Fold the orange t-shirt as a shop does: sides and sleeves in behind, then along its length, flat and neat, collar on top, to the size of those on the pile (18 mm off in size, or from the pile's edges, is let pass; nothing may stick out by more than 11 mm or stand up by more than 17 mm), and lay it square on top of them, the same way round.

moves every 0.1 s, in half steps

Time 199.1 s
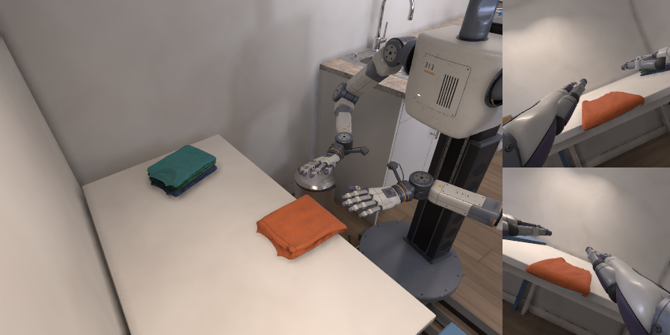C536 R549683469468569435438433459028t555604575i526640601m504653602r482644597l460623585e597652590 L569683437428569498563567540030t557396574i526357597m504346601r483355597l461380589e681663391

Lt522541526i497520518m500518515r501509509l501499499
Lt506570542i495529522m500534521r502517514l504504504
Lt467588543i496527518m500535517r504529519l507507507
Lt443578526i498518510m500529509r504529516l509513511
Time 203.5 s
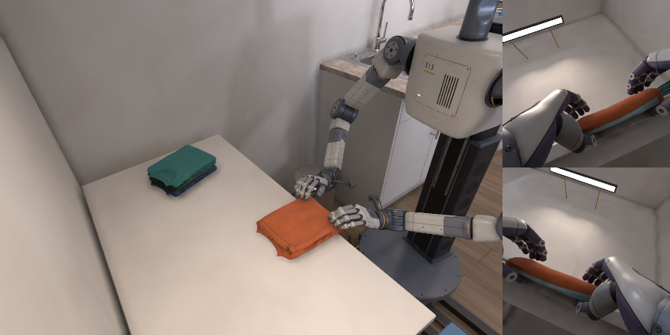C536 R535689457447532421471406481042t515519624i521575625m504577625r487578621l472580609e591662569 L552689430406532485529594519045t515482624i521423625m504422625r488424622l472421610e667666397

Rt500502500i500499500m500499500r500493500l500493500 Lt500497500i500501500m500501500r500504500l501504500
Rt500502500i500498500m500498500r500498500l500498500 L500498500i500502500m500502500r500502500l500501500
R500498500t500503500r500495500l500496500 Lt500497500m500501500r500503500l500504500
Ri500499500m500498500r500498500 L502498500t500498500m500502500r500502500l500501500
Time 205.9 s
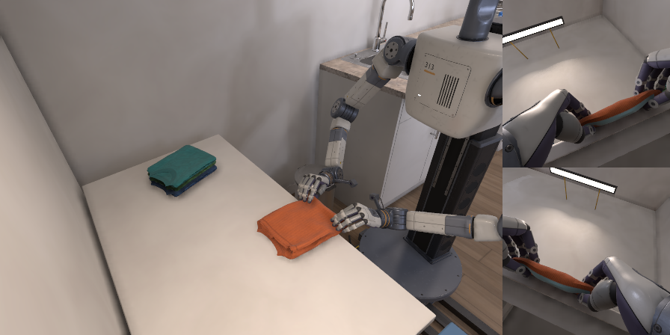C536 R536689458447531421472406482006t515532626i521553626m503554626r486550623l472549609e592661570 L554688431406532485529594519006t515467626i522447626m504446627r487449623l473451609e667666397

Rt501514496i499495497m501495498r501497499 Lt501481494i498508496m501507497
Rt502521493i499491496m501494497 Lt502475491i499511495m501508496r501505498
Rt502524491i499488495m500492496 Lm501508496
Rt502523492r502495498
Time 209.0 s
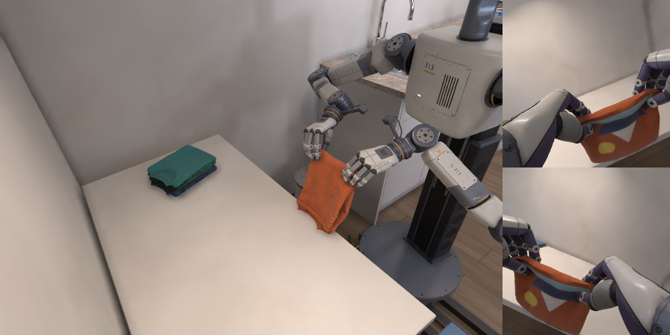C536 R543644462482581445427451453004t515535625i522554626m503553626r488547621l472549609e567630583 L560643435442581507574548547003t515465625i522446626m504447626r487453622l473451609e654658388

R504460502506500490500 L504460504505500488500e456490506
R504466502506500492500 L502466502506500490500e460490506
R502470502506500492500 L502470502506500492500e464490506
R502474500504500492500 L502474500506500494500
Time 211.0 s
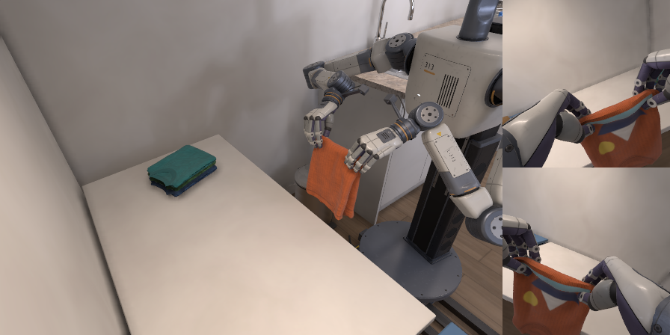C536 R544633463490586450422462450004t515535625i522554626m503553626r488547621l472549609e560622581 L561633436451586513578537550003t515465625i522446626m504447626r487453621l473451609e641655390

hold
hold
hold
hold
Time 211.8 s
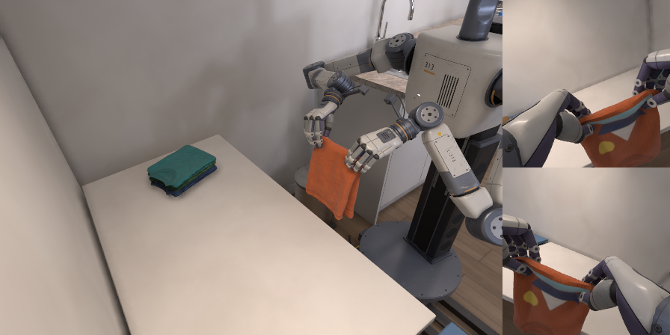C536 R544633463490586450422462450004t515535625i522554626m503553626r488547621l472549609e560622581 L561633436451586513578537550003t515465625i522446626m504447626r487453621l473451609e641655390

hold
R500504500 L500504500
R500510500500500498500 L500510500
R500518500 L502520500500498498500
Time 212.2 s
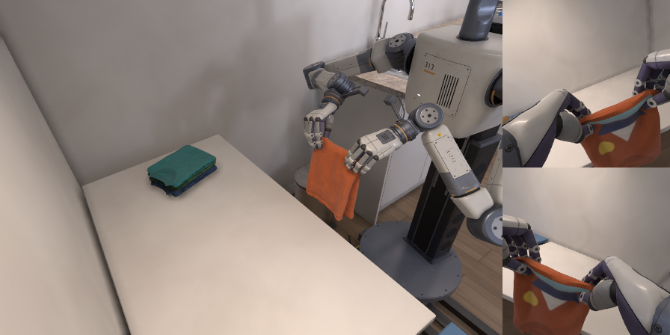C536 R544634463491586450422462450004t515535625i522554626m503553626r488547621l472549609e561622581 L561634436451586513578537550003t515465625i522446626m504447626r487453621l473451609e642655390

R500526500502498498500 L502526500502498498500
R500534500502498498500 L500534500502500496500
R498538498502500496500 L498538498502500496500
R496540496504500496500 L496540496502500496500
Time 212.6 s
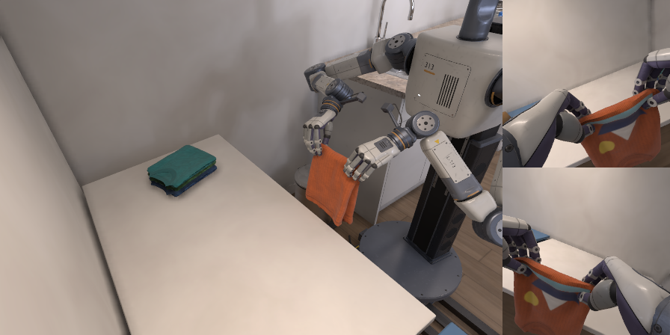C536 R544641463493587451422465449004t515535625i522553626m503553626r488547621l472549609e562625581 L561641436453587514579535551003t515465625i522446626m504447626r487453621l473451609e646657390

R494542494504500496500 L494542494504500496500
R488540495504500496500e500508496 L490540492504500496500e522502491
R486538493504502494500e498506492 L486538491504500496500
R480534491504502494500 L479534489504502494500
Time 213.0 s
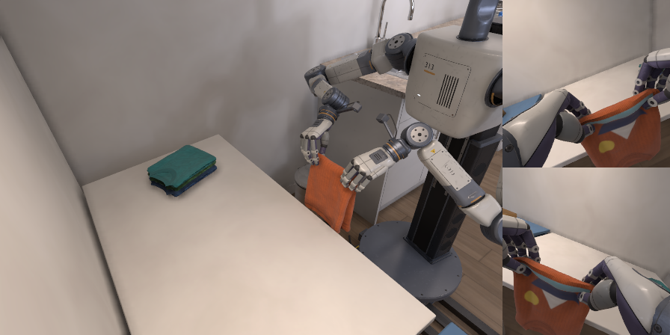C536 R542649462496588453420469449004t515535625i522553626m503553626r488547621l472549609e563627580 L559649434456588516580531551003t515465625i522446626m504447626r487453621l473451609e651658389

R477530487504502494500 L473528487504502494500
R473524485504504494500 L469522483504504494500
R469518483504504494500 L465520482504504494500
R467516483504504492500 L463516480506504494500
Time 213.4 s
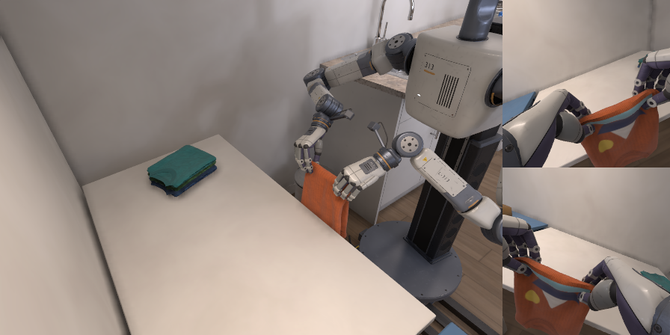C536 R536654458499590456418474449004t515535625i522553626m503553626r488547621l472549609e561629576 L553654431461590520583525550003t515465625i522446626m504447626r487453621l473451609e650657388

R463514484504504492500 L461514480506504492500
R463512482506504492500 L459512480506504492500
R463510482506504492500 L459510480504504492500
R463510482506504492500 L459510480504504492500
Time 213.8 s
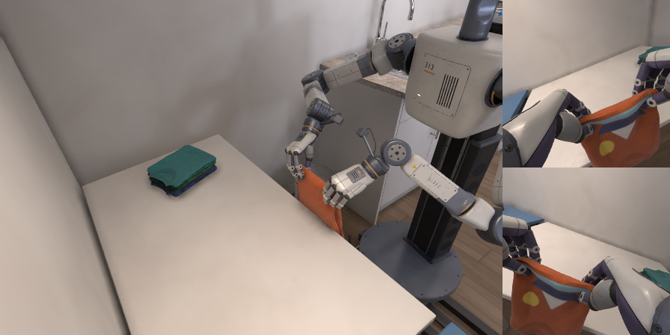C536 R529657455503591459415481451004t515535625i522553626m503553626r488547621l472549609e558628570 L544657427467591524586518548003t515465625i522446626m504447626r487454621l473451609e646655387

R463510484504504492500 L461510480504504492500
R465510486504504492500e485490475 L461512482506504492500
R465510486504504492500 L461512482506504492500
R465512486506504492500 L461512484504504492500e472482497
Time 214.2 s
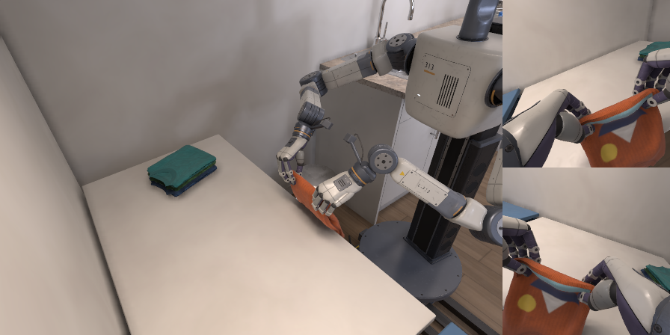C536 R521659452508592462413488453004t515535625i522553626m503553626r488547621l472549609e555627564 L537659423473592528588511546003t515465625i522446626m504447626r487454621l473451609e640653387

R463514486506504492500 L461512484504502492500e470482497
R463514486506504492500 L461514484506502492500
R465514488506504490500 L459514484506504490500
R465514488506504490500 L459516484506504490500
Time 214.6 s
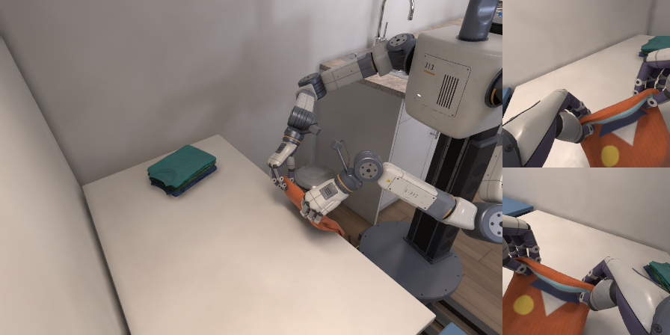C536 R514662449513593465411496455004t515535625i522553626m503553626r488547621l472549609e553626558 L528662420481593532590503544003t515465625i522446626m504447626r487454621l473451609e634649387

R463516486504506490500 L459516484506504490500
R463518488506506490500 L461518484506504490500
R463518486506504490500 L459518484504504490500
R463518486506504490500 L457518486504504490500
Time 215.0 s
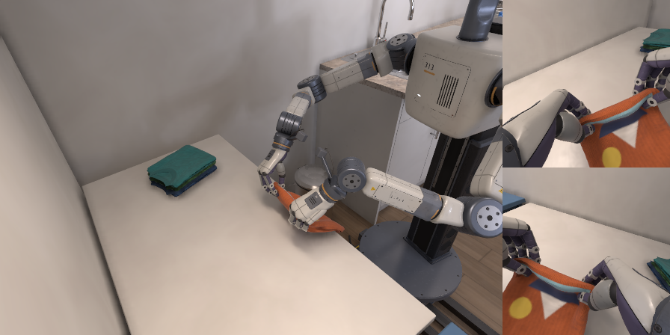C536 R507666446519593468409504458003t515535625i522553626m503553626r488547621l472549609e551625550 L520666416489593536591495542003t515465625i522446626m504447626r487454621l473451609e627645389

R463520488506504490500 L457518486506504490500
R463520488506504490500 L459520486506504490500
R463520488504504490500 L459520486504504490500
R463520488504504490500 L461520486504502490500
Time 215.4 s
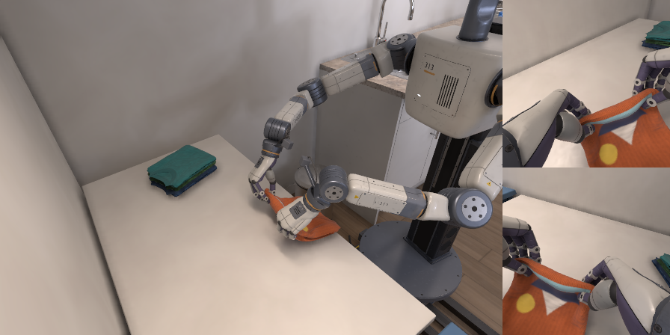C536 R500670443526592470409513461003t515535625i522553626m503553626r488547621l472549609e550625542 L512670414497592539591486538003t515465625i522446626m504447626r487454621l473451609e618641393

R465520490504504490500 L463520486504502490500
R467518489506502490500 L467520487504500490500
R469518489504502492500 L469518489504500492500
R471516489504502492500 L471518489504500492500
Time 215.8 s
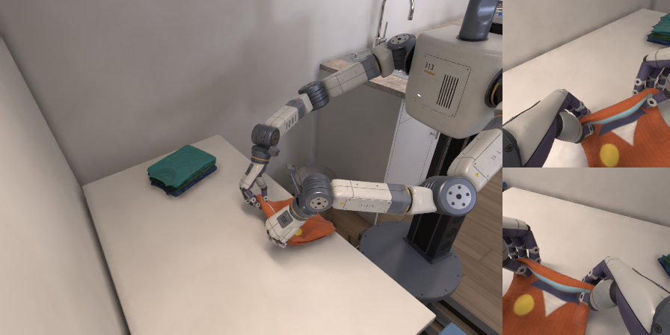C536 R493674441532591473410520462003t515535625i522553626m503553626r488547621l472549609e550623532 L506674411504590542590479537003t515465625i522446626m504447626r487454621l473451609e610634397

R476518491504500494500 L476516491502500492500
R480512493504500494500 L480512493502500494500
R484512495502500496500 L484510495502500496500
R488508497 L490508496
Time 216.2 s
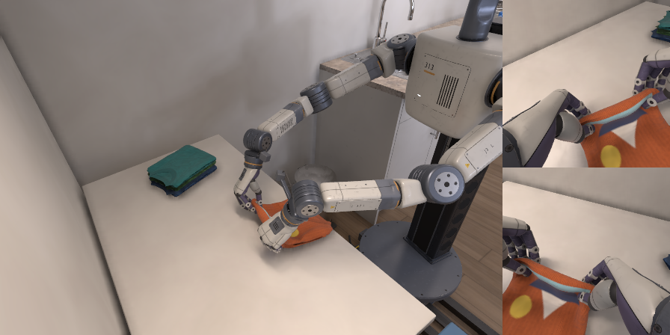C536 R490677440536590475411525463003t515535625i522553626m503553626r488547621l472549609e551621523 L502677410508589544589474537003t515465625i522446626m504447626r487454621l473451609e603628402

R494506498500500498500 L494504498
R498500498 L498504498500498498500
hold
L500500500
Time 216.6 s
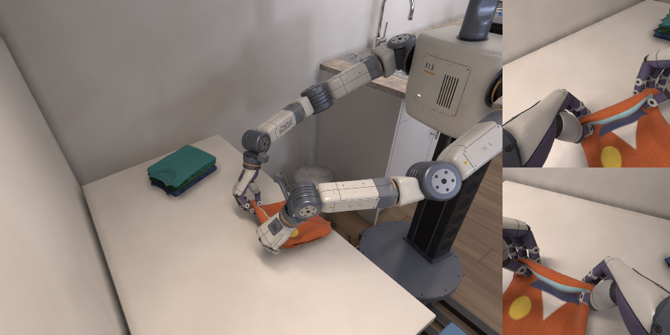C536 R489677440536590474411526463003t515535625i522553626m503553626r488547621l472549609e551621521 L501678410508589544589473537003t515465625i522446626m504447626r487454621l473451609e602627404

hold
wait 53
R496502500500500502500 L496500498500500502500
R492502498500500504500t502518494i498491496m501496497r500502500l500503500 L492502496498500504500t501482494i498508497m500505498r500498500l499498501
R490504494498500506500t501507497i499500498m501502498r499508500l500508500 L488502497496500506500t500493498i498500499m500498499r500492500l498492501
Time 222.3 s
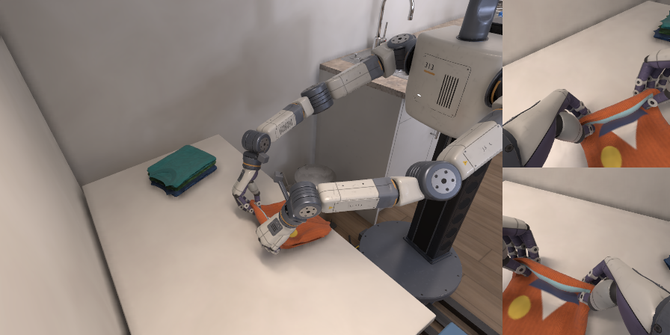C536 R488678440535590474410524463004t515535625i522553626m504553626r488547621l472549609e551621520 L501678409507590544589475537003t515465625i522446626m504447626r487453621l473450609e602627404

R486502493496500508500t501502499i499504499m500505499r500508500l500510500 L486504495496500508500t500499499i499496499m500495499r500488500l499489501
R486504495495500512500t501494499i500510499m500510499r500517501l500513500 L486502495497500512500t500506499i500489500m500489499r500485500l500486500
R486502495495500514500t500496500i500507500m500507500r500510501l500507500 L486502495495500514500t500503499i500495499m500494499r500492500l501494499
R486502495495500514500t500490499i500511499m500509500r500510500l500509500 L486502495493500516500t500509499i500490498m500491499r500491500l501493499
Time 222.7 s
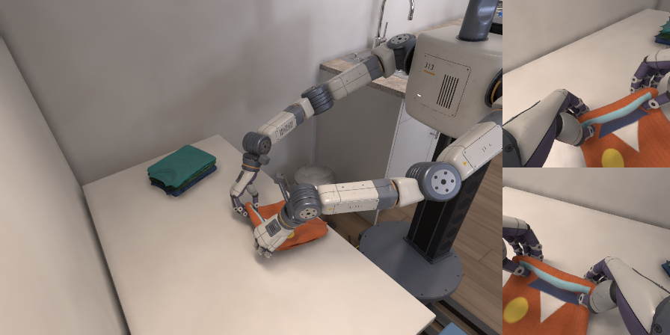C536 R485678438528592472409516462016t515532624i521562625m504562625r488562622l472562609e551622521 L497678408500591541591483538015t515468624i521437626m504438625r487438621l472437609e602628404

R484500493493500516500t500494500i500506500m500505500r500505500l501507500e499502512 L486502495493500516500t500505500i500496499m500496500l501494500
R484500495493500518500t500494500i500505500m500505500r500506500l501508500 L486502493493500516500t500506500i500494500m500494500r500493500l500492500
R484498495493500518500t500495500i500504500m500505500r500507500l500507500 L484498493493500518500t500506501i500495501m500494501r500493500l500492500
R484500493493500516500t500496500l500505500 L484498493493500518500t500505500
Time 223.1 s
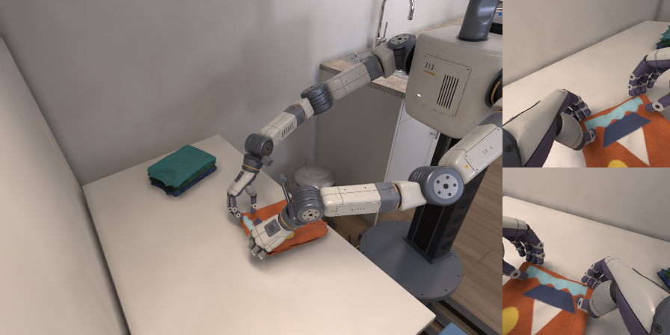C536 R481678437517593467408503461030t515525624i521569625m504569625r488569622l473571609e551623523 L494678407489593536592496538029t515475624i521431625m504431625r487431621l472429609e604631403

R484498493491500518500t500495500i500505500m500505500r500505500l500506500 L482500493493500518500t500506500i500495500m500495500r500495500l500494500
R482498493491500518500t500496500m500504500r500504500 L480498493493500518500i500496500m500496500r500496500
R480498493493500518500t500494500i500505500m500506500r500505500l500506500 L482498493493500518500t500505500i500495500m500496500r500495500l500495500
R480498491493500518500m500504500 L482496493493500518500t500504500i500496500m500496500
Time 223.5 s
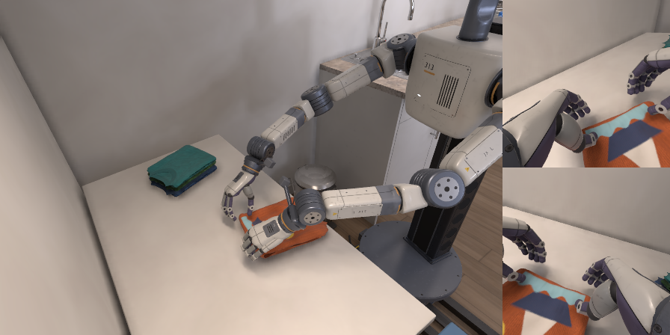C536 R477678435505592462408489461041t515519624i521575625m504575625r488575622l473578609e552625524 L489678405477592531592510538040t515481624i521425625m504425625r487425621l472423609e606633403

R482496491493500518500t500494500i500505500m500505500r500505500l500505500 L482498491493500518500t500505500i500495500m500495500r500495500l500495500
R482494493493500518500 L482496491493500518500t500504500i500496500m500496500l500496500
R482492493493500516500t500495500i500506500m500505500r500505500l500505500 L482492493493500516500t500505500i500495500m500495500r500495500l500495500
R484490493493500516500r500504500 L482488495495500516500t500504500m500496500r500496500l500496500
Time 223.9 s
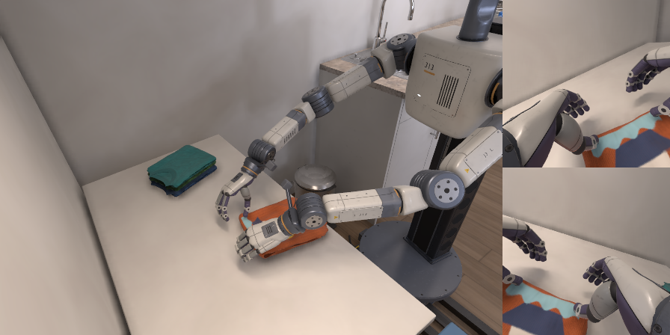C536 R473676433494590457411476462052t515513624i521580625m504580625r488581622l472583610e553626523 L485677403466590526590523537051t515486624i521420625m504420625r487419621l472417609e606634404

R486488493495500514500t500495500i500505500m500505500r500505500l500504500 L484486495495500516500t500505500i500495500m500495500r500495500l500496500
R488486495495500512500l500503500 L488486495495500512500t500504500l501499500
R488482495494500510500t500495500i500504500m500505500r500505500l500503500 L488484495494500510500t500505500i500495500m500496500r500496500l500497500
R492476496496500508500t500496500i500504500m500504500r500504500l501502500 L492476496496500508500t501505500i500496500m500496500r500496500l500496500
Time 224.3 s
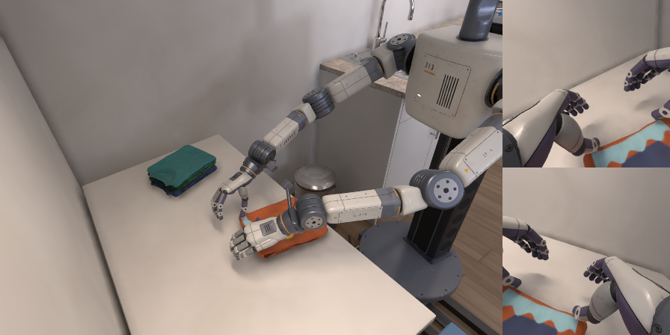C536 R470673432486587453413466463062t515508624i521585625m504586625r487586622l472589609e553627523 L482674402457588523587533536061t514491624i521415625m504415625r487414621l472413609e606634404

R494468498t500495500i500505500m500504500r500505500l500504499 L496468498t501505500i500496500m500495500r500495500l500495499
R500460502t500495500i500505500m500505500r500505500l500505498 L502460500t500506500i500495500m500494500r500494500l500495498
R506454504500500502500t501495500i500504500r500504500 L506454502500500502500t500505500i500495500e509496480
R508458504t501496500i500504500m500504500r500504500l500504498 L508460504t500504500i500496500m500496500r500496500l500495498
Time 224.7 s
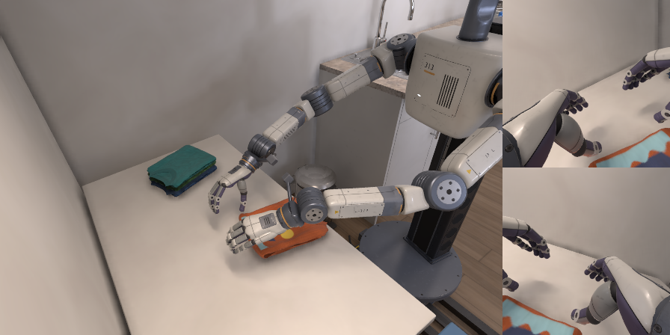C536 R470666432484587453414464464074t515502624i521591625m504591625r487592622l472593608e552625526 L482666402455587522586536536074t515498624i521408625m504408625r487408621l473409609e607634402

R508468504l500502499 L508470502
R504484502 L504484502
Rt500499500
hold
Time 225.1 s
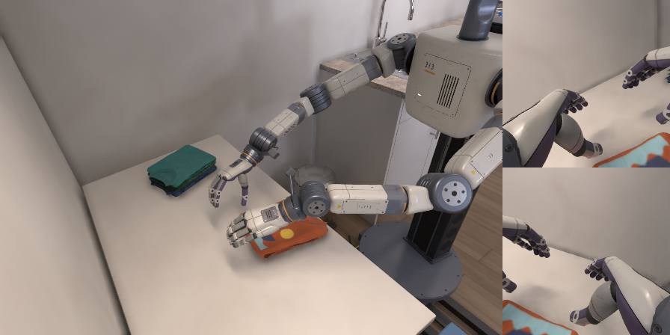C536 R470661432483587453414464464079t515500624i521594625m504593625r487594622l472595607e551625528 L483662402455587522586536536078t515500624i521407625m504406625r487406621l473406607e608634400

hold
hold
B501496496
B503484486
B505468473
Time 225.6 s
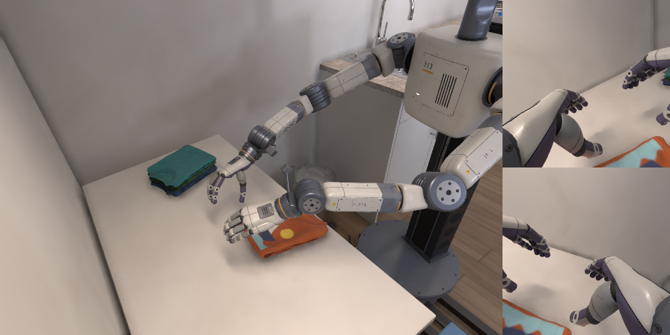C536 R468661439482587454414463465079t515499624i521594625m504593625r487594622l472595607e550625532 L479662408455586524587536534078t515500624i521407625m504406625r487406621l473406607e605634403

R494502510 B508455462
B511449455
B513451457
B512460465
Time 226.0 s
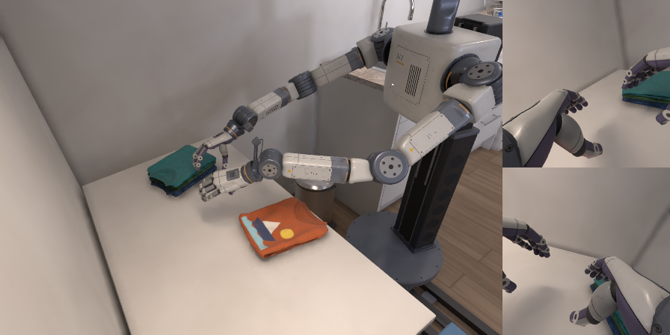C536 R449662484477586455410464477079t515499624i521594625m504593625r487594622l472595607e544625562 L457662452459587528591536522078t515500624i521407625m504406625r487406621l473406607e584634427

R505496488500500500500 B508474477
R506496492
hold
hold
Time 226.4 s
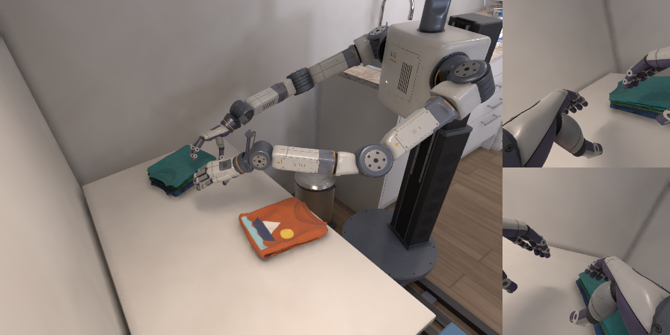C536 R447661492475586456409464479079t515499624i521594625m504593625r487594622l472595607e543625573 L454661460460587529591536520078t515500624i521407625m504406625r487406621l473406607e576634436

hold
hold
hold
hold
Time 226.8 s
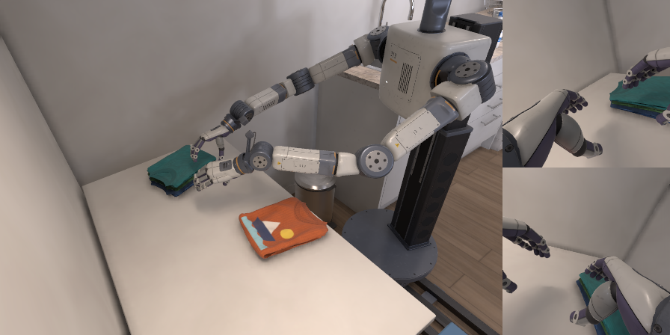C536 R447661492475586456409464479079t515499624i521594625m504593625r487594622l472595607e543625572 L454662460460587529591536520078t515500624i521407625m504406625r487406621l473406607e577634436

hold
hold
hold
hold
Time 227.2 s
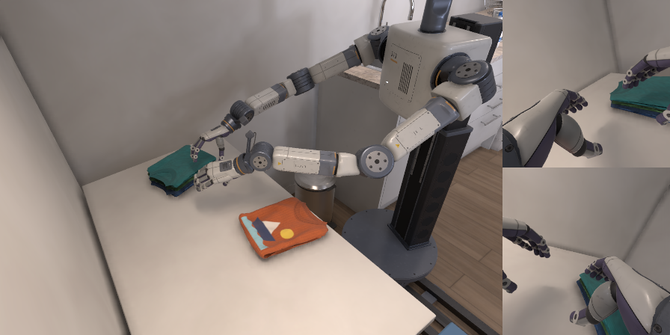C536 R447661492475586456409464479079t515499624i521594625m504593625r487594622l472595607e543625572 L454662460460587529591536520078t515500624i521407625m504406625r487406621l473406607e577634436

hold
hold
hold
hold
R502500502m500501500 L502500500500498500500t500501500i500499500m500499500r500499500
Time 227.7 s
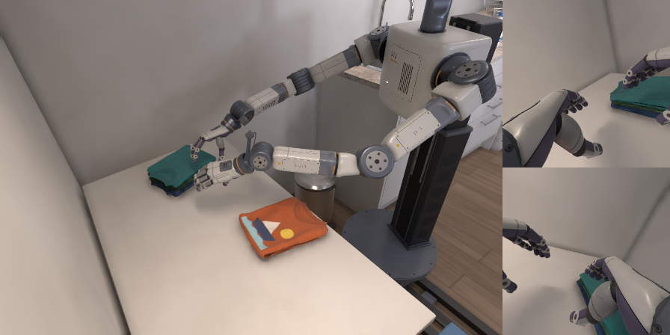C536 R447661492475586456409464479079t515499624i521594625m504593625r487594622l472595607e543625573 L454662460460587530591536520078t515500624i521407625m504406625r487406621l473406607e577634436

R510496504500498500500t500499500i500501500r500501500l500501500 L514498493500490496500l499498499
R518492507502496502500t500498500i500502500m500502500r500502500l500502500 L525498487500482492500t500502500i500498500m500498500r500498500l499497499
R527488513502494502500 L531496483502476490500
R533488515502494502500i500502500m500502500r500502500 L533494480502472490500t500502500i500498500m500498500r500498500l500496498
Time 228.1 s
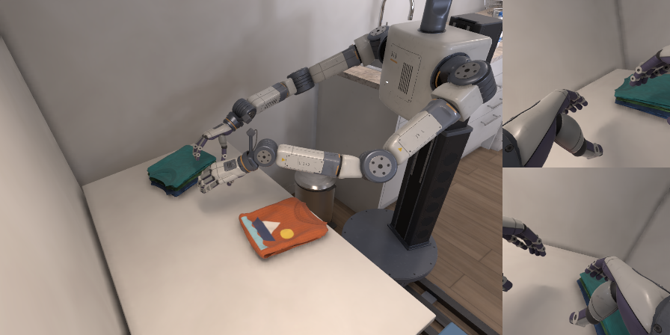C536 R450660493476587456410463477082t515498624i521595625m504595625r487596622l472596607e544626577 L458661457460588525590532530082t515502624i521405625m504405625r487404621l472405607e580638435

R537488516504494504500t500499500l500502499 L535496480502472490500l500498499
R543488516504492504500t500499500i500502500m500502500r500502500 L537496480502470490500t500502500i500498500m500498500r500498500l500498499
R547486518504490504500 L537496478500470490500t500501500
R551486520504490504500t500498500m500502500l500503499 L539498480499468488500t500501500i500498500m500498500l499497498
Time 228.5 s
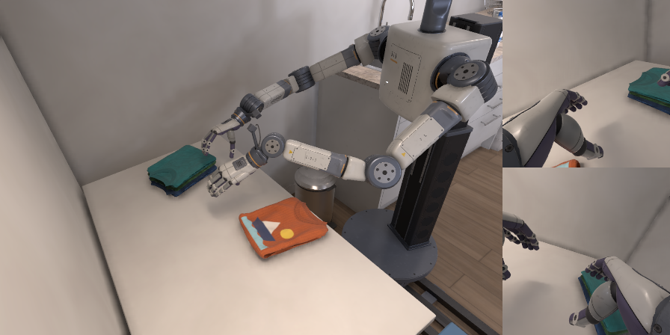C536 R459657497475587457413461471086t515497624i521598625m504597625r487598622l473596607e546628587 L466660453462591518583525549086t515504624i522403625m504403625r487402621l473404606e583642435

R553486520504490504500i500501500 L539498478501468488500t500501500
R555490519504490502500t500498500i500501500m500502500r500502500l500503499 L541500480501468488500t500502500r500498500l500497498
R557490519504490504500e514494551 L541500478501468488500t500501500
R561490519506488504500t500499500i500502500m500502500l500502499 L541500480501466486500t500501500i499499500m500498500l499495498
